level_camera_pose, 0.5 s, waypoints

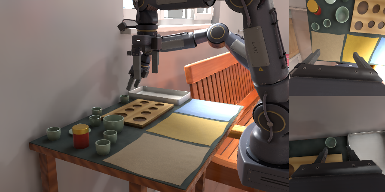R -58 326 1367, -37 91 20, 49 0 87, 61. L 8 167 899, 0 100 0, 49 0 87, 110. Base. Camera 411, 0 27 96, 100 0 0
R485582592463591520549500587061 L502542475500600500549500587110 B500500500

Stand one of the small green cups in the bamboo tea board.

R478589589463590521549500587061
